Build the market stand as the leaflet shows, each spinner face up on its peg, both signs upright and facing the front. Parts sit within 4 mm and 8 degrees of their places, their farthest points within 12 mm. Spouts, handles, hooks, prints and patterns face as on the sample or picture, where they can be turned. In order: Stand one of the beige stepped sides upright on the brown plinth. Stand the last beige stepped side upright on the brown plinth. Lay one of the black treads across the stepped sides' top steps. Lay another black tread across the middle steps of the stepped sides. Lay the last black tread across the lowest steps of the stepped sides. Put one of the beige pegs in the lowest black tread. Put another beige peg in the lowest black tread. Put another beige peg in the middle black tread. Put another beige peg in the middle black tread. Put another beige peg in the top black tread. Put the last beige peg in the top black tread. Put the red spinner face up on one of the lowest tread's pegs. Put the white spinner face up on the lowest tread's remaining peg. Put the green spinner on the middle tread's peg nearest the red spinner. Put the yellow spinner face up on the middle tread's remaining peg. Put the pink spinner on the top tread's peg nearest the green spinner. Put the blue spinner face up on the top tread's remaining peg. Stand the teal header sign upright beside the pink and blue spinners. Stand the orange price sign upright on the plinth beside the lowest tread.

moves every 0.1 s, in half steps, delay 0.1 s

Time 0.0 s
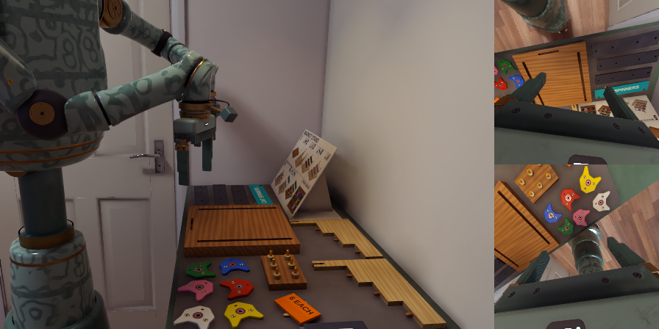C514 R474557451500600500472500404110e410521423 L469557552501600500528500596110e424478604

hold
R497496492e501502490 L502496492
R495492477e500502474 L506488480500502500500
R490484454e495504458 L515478460500506500500
R484474434e497502431 L523466438500508500500
R480466411e502492390 L529456418500508500500
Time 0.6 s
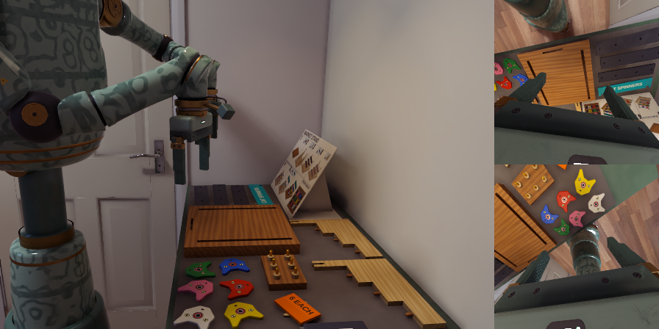C514 R473554445501600500472500404110e410521418 L471554546501600500531500595110e425482602

R478460393e503468351 L535448402500510500500
R474458384e500444335 L539444393500512500500
R472456381e490428338 L539442390500514500500
R469456380e477426358 L541442392500512500500
R469454383 L540442394500512500500
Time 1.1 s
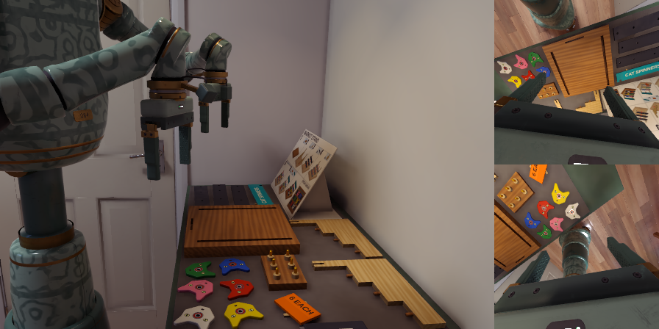C514 R466544417501600500472500404110e409512382 L480540520500600500540500591110e442497584

R470454384 L536446404500512500500
R471456383 L530454417500510500500
R475460393e454466442 L522464437499508498500
R477466408e459474457 L516476457
R481474432e469478470 L508486479
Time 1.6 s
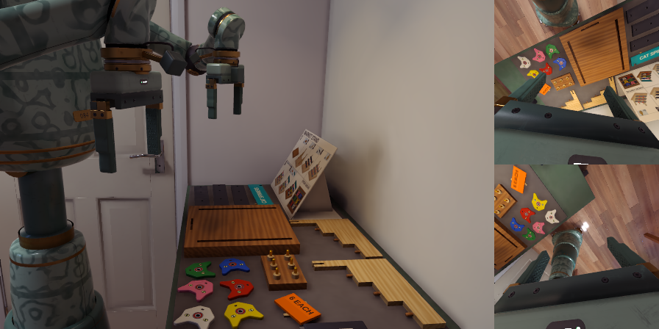C514 R459533387500600500472501404110e397499359 L488528498501600500548499588110e461493563

R487480454e480482480 L503494493
R494490475 L500498500500502500500
hold
hold
R500498500
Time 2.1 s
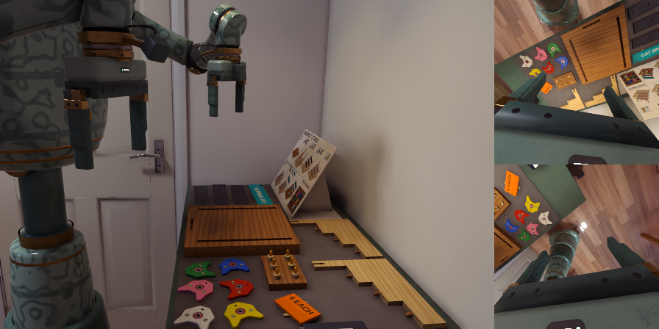C514 R457530378500600500472500404110e391496354 L489527496501600501549499587110e462492560

B501501504
B505504513
B510507527
B514511540
B518514551
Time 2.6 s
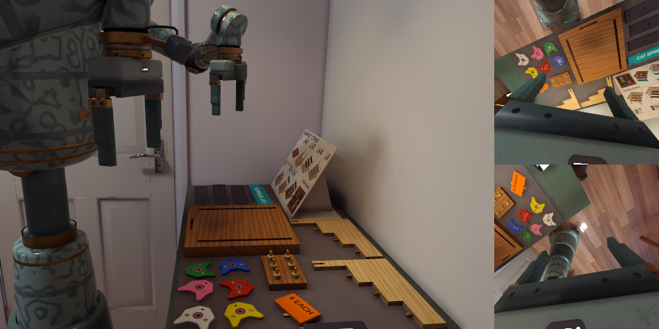C514 R464529383500600500477500403110e399496355 L491526503501600501544499590110e461492564

B521517560
B523519567
B524521570
B525521572
B525520571
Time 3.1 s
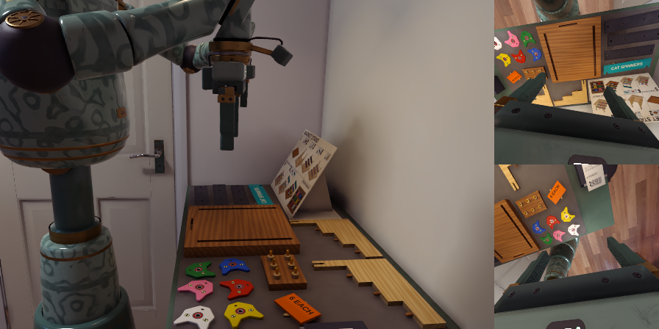C514 R498529414500600500500500400110e438496370 L495527536500600501522499597110e452492588

B524519567
B521517559
B517514550
B514511540
B510508527
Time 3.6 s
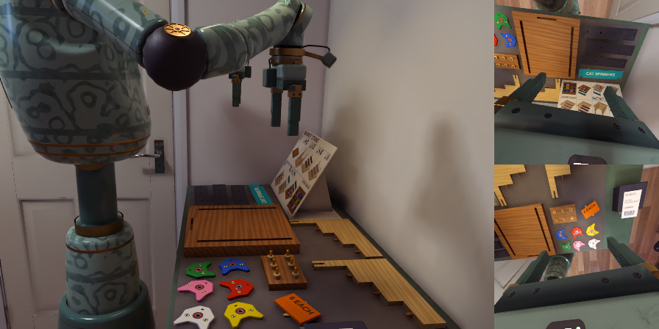C514 R522530450500600500522500403110e474496394 L492527568500600500500500600110e438492609

B505504513
hold
hold
hold
hold
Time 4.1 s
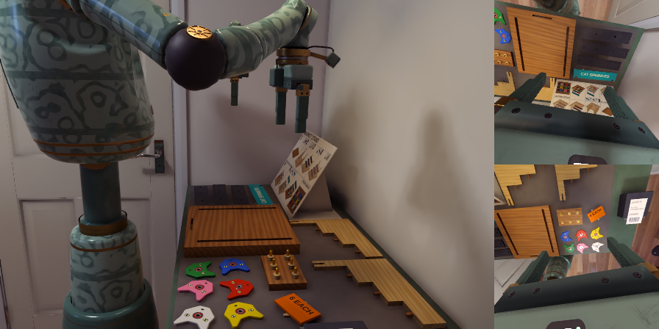C514 R524529455500600500526500403110e481496401 L491526573500600501497499600110e434492614

hold
hold
hold
hold
hold
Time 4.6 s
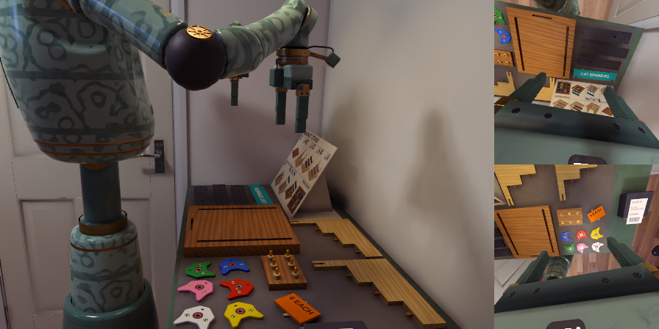C514 R524529455500600500526500403110e481496401 L491527573500600501497499600110e434492614

R498504501e503492493 L500506500e502492506
R500514500e508488486 L500514500e501488513
R500524500e508492483 L498524501e502494515
R500532500e508504486 L498532501e501504513
R499538498e506514487 L499538498e502512511
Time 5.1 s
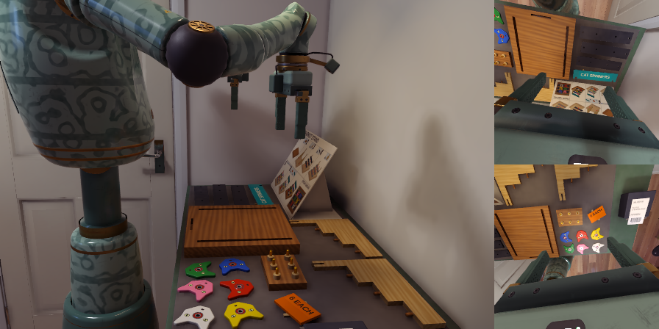C514 R524533456500600500526500403110e482494399 L491531573500600501497499600110e435490616

R500546500e504522491 L500546500e501520509
R500552500e502526492 L500552500e500526507
R498546501e503528493 L498546501e502528506
R497542499e504530495 L498542501e502530506
R499542498e504532495 L499542498e503530505
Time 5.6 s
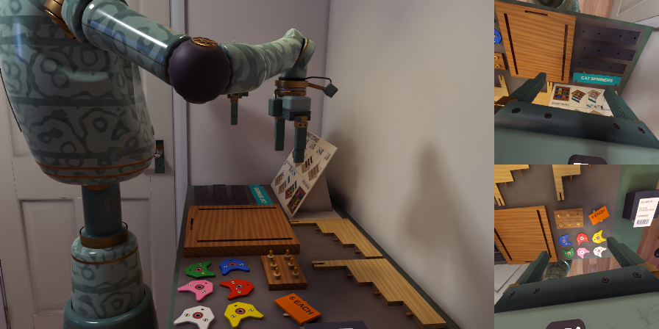C514 R524546456500600500526500403110e483500396 L491543573500600501497499600110e435496618

R500542500e504532495 L500542500e503532505
R500546500e503536498 L500546500e502536503
R500544500e503534498 L498544501e502534503
R500540500e503532498 L500538500e502532503
R498536501e503532498 L499536498e502530503
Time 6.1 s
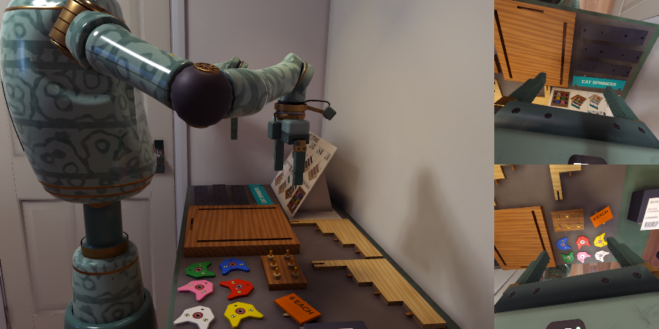C514 R524558455500600500526500403110e484509395 L491555573500600501497499600110e436505619

R497538499e503532498 L499538498e502530503
R499538498e503532498 L498538501e502532503
R500538500e503532498 L498538501e502532503
R500534500e505530497 L500536500e505530504
R500536500e505534497 L500538500e505532504
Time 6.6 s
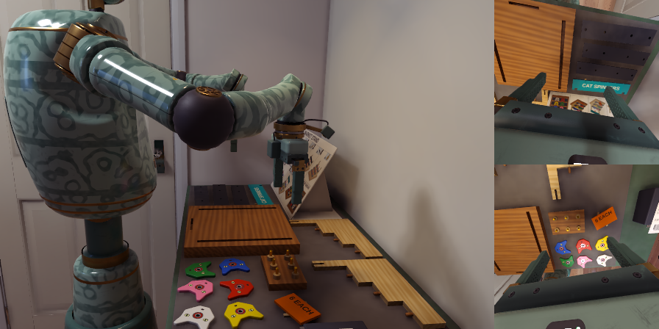C514 R524568455500600500526500403110e485517394 L491565573500600501497499600110e436513620

R498542501e505538497 L499540498e505536504
R498548501e503540498 L497546499e505538504
R499544498e505538497 L498544501e505538504
R499540498e505536497 L500542500e505536504
R500542500e505536497 L500542500e505536504
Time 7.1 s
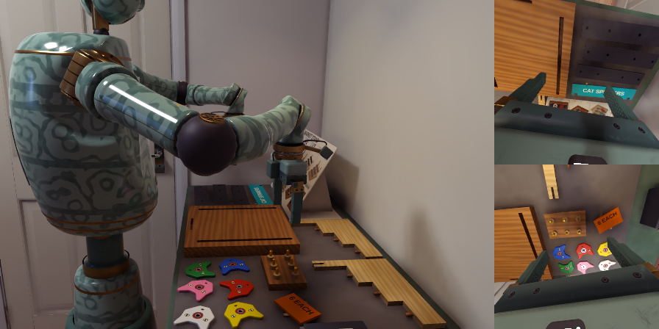C514 R524580455500600500526500403110e486527394 L491577573500600501497499600110e437523621

R500542500e506536498 L500540500e505534504
R500542500e505536497 L498542501e505534504
R498540501e505536497 L497540499e506534506
R498540501e507536496 L499540498e506534506
R499536498e507534496 L500536500e508532505
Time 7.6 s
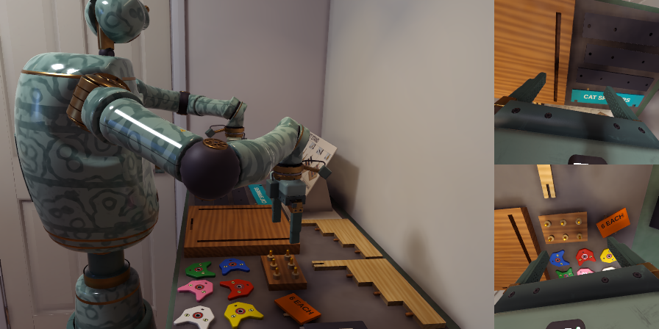C514 R524591456500600500526500403110e488537393 L491588573500600501497499600110e439532623

R499528498e507528496 L500528500e506526506
R500518500e505518497 L497518499e505516504
R498510501e503506498 L498510501e504504502
hold
R497500499
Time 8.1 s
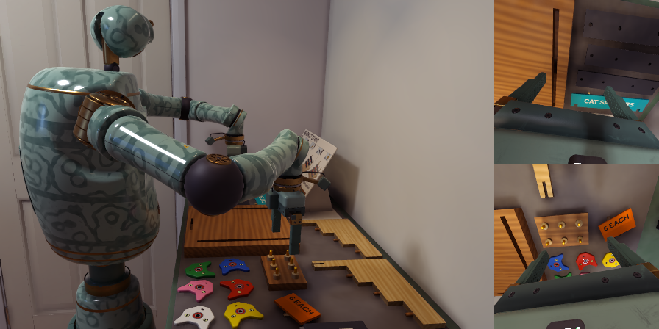C514 R524597455500600500526500403110e489543392 L491594573500600501497499600110e440537624

hold
hold
R510504505500502500460
R525508513500504500460 L499500498
R544516524500504500460
R559522534500506500480
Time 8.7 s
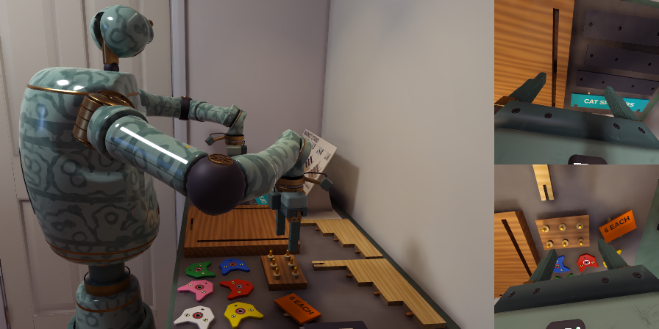C514 R527597457500600500524500403070e491543394 L491594573500600501497499600110e440537624

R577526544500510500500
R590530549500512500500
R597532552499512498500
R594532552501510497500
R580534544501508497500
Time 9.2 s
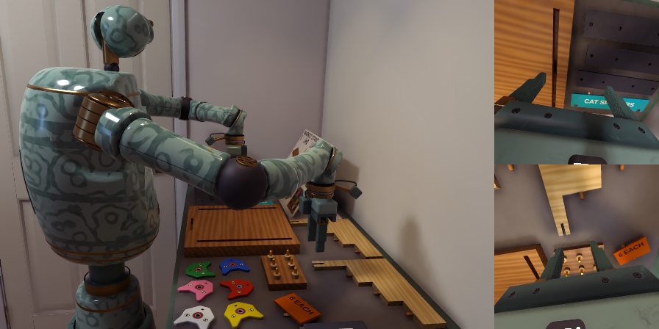C514 R547605468498600500516500401050e500548413 L491594573500600501497499600110e440537624

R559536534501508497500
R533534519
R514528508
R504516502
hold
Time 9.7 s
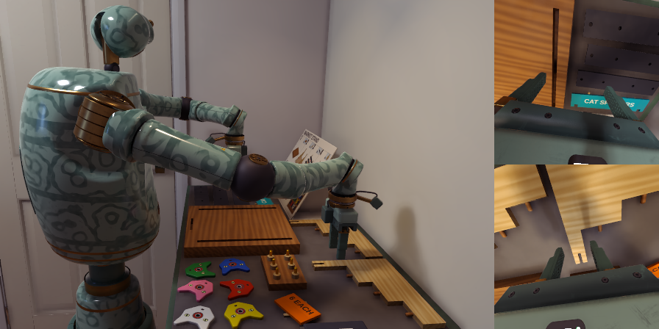C514 R561613475499600500511500401050e504551431 L491594573500600501497499600110e440537624

R500500500
hold
R498500497
R487498487500502500500
R478498476500504500500
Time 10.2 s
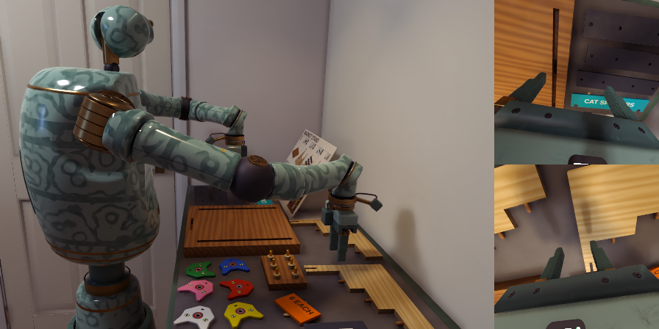C514 R561614475500600500511500401050e504552431 L491594573500600501497499600110e440537624

R472498470500506500500
R473500472
R484500482500502500500
hold
hold
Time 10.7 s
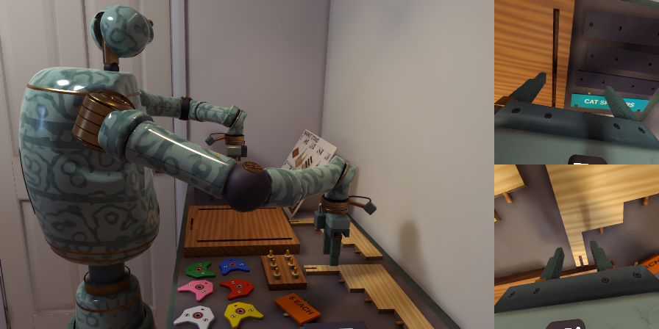C514 R555614469500600500508500400050e502552421 L491594573500600501497499600110e440537624

hold
R498508501
R498518501
R498528501
R499532498
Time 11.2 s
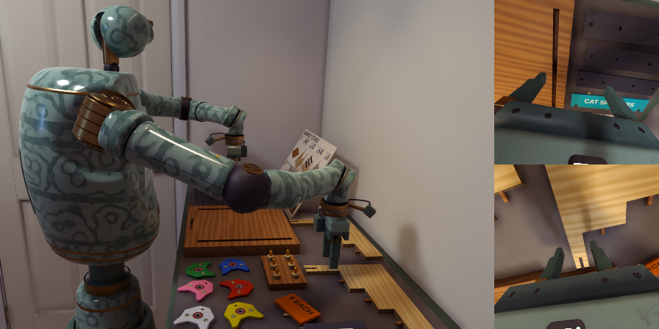C514 R555617469500600500508500400050e501553421 L491594573500600501497499600110e440537624

R499530498
R500522500
R500512500
hold
hold
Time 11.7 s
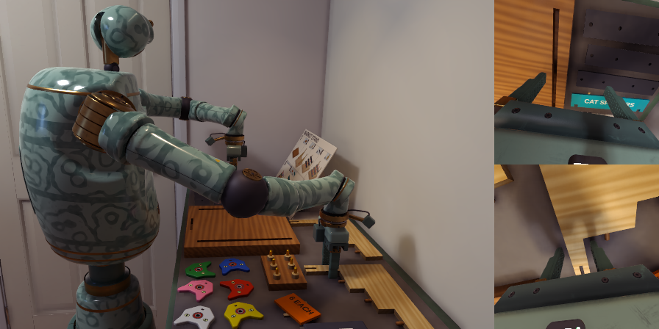C514 R555623469500600500508500400050e501556423 L491594573500600501497499600110e440537624

hold
hold
R500498500500500500460 L498500501500500500460
R498498501500500500460 L498500501500500500460
R498498501500500500460 L500500500500500500460
R499500498500500500490 L499498498500500500470
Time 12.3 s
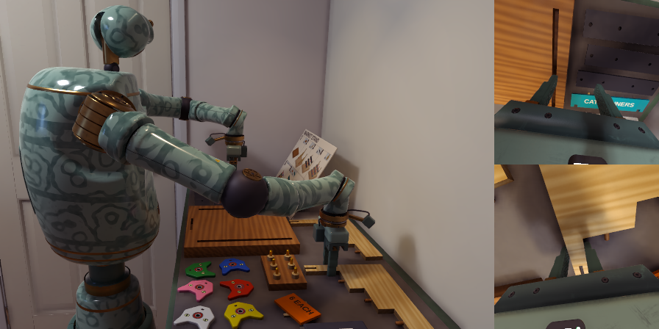C514 R555623469500600500508500400029e501556423 L491594573500600501497499600070e440537624

R499500498500500500490
R499500498500500500490
R500496500
R500484500 L504492491494500502500
R500468500 L508482479488500503500
R500448500 L516466462479500504500
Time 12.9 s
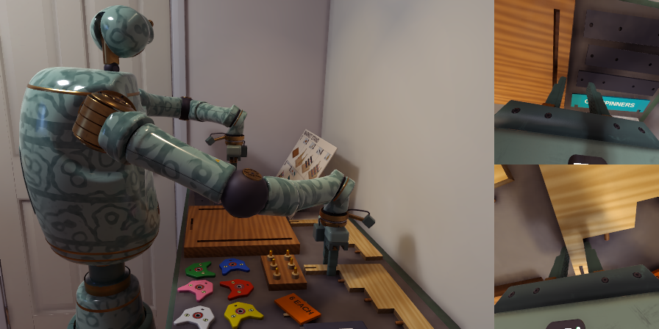C514 R555622469499600500508500400029e501556423 L491593572500600499497501600040e440537624

R498430501 L522452446468498506500
R499406503500502500500 L530438431458498508500
R496392509501504502500 L535428424452498507500
R489392528505514508500 L532430428455498507500
R480406551511526517500 L525442439461498506500
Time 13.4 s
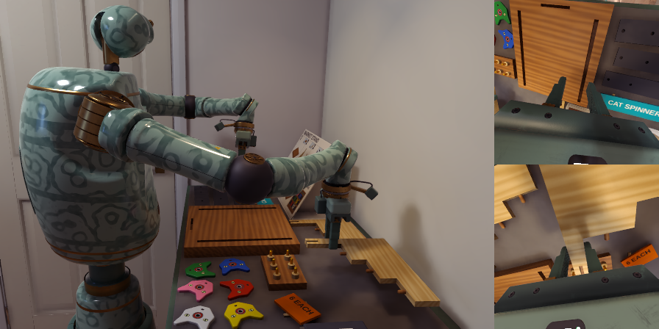C514 R555602470499600501506501400029e503547419 L498580557494595469495531595040e446535620

R471430577516540525500 L518460458473498503500
R466452597521550529500 L512474474482500502500
R465464605523554533500 L504486488
R464468608525554532500
R466468607525554532500 L499498498
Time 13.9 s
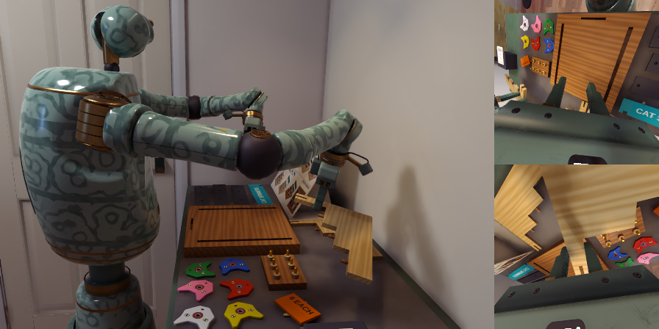C514 R548585490480596521467513407029e507538428 L502570547491585448493551586040e450536617

R466468607525554532500
R466468607525554532500
R467468606523554533500
R470468606523554533500
R472466605525554532500
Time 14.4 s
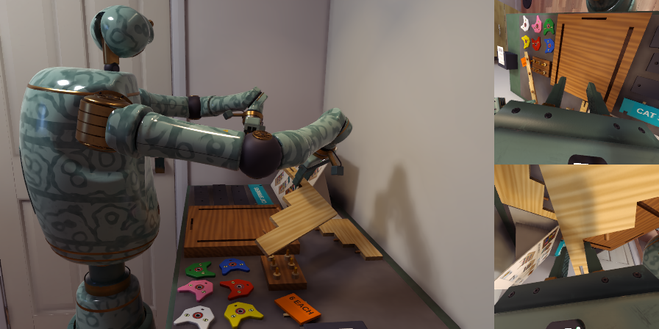C514 R539577519472580553422514439029e507540435 L503570547491585448493551586040e450536617

R473466604525554532500
R473468600525554532500
R477470588520548528500
R480476574518540524500
R486482553513528518500
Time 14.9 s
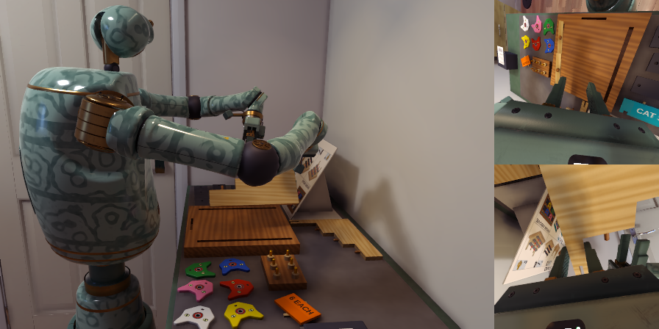C514 R533569545485559579401497484029e506545438 L502570547491585448493551586040e450536617

R490488532509518511500
R495492515
R498496504501502502500
hold
hold
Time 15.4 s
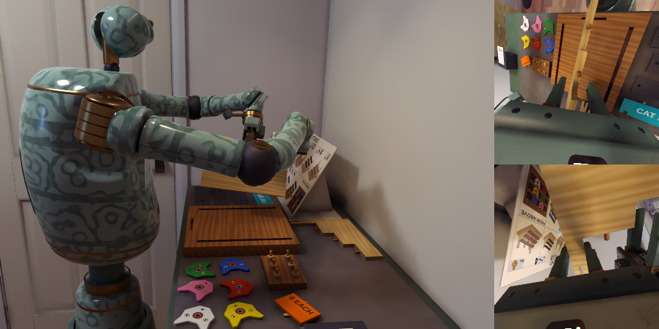C514 R531566553492552585401488498029e506546441 L502570547491585448493551586040e450536617

hold
hold
R497498499 L497498499
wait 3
L498510494498500501500
L496520486
L494530480
L494536475499500498500
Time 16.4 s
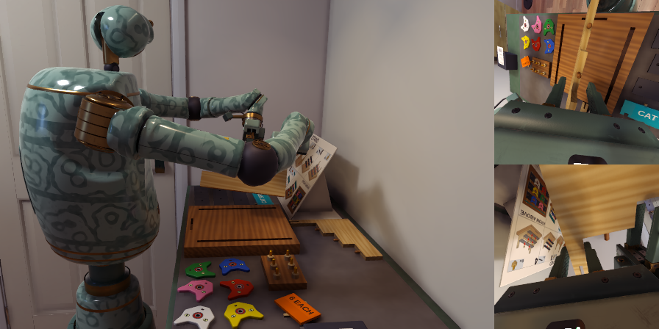C514 R531566553492552585401488498029e506546440 L502572545491585448493552585040e450537617

L495540473
L494538475
L494532480
L497524483
L497512492
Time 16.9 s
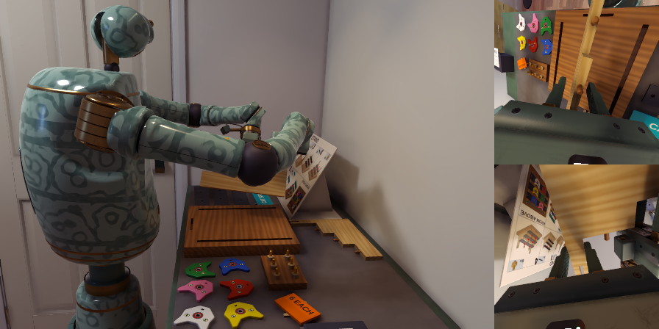C514 R531566553492552585401488498029e506546440 L501582539491585447493552585040e451543615

hold
hold
hold
L499498498500500500460
hold
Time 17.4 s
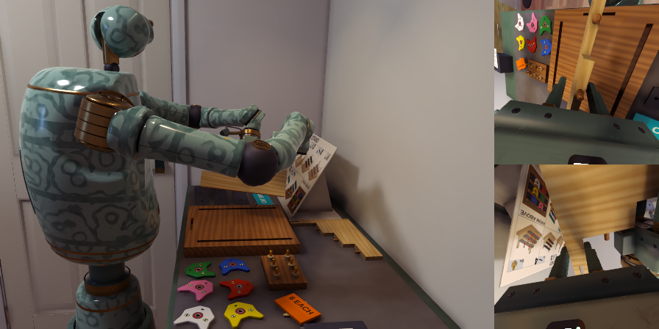C514 R531566553492552585401488498029e506546440 L501584538491585447493552585037e451544614

hold
hold
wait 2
R497500499500500500521
hold
hold
